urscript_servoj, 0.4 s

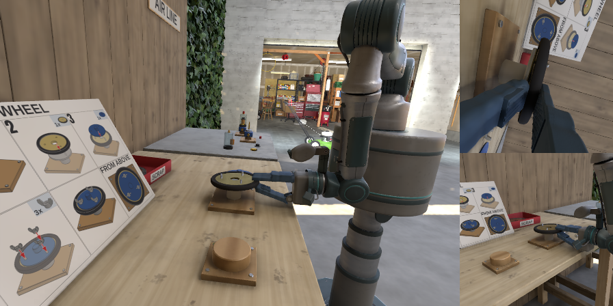R joints -34 74 123 59 -97 105, 534 80 891, 91 -42 -3, 3 -2 100, 11. Torso joints 271. Base. Camera 816 672 1122, -31 -92 -24, -95 31 5
servoj([-0.5863, 1.2920, 2.1399, 1.0322, -1.6908, 1.8303])
rq_move(223)
set_torso([0.271])
set_base([0.000, 0.000, 0.0000])

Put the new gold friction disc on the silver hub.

servoj([-0.5833, 1.3031, 2.1316, 1.0303, -1.6971, 1.8323])
rq_move(255)
set_base([0.000, 0.000, -0.0004])
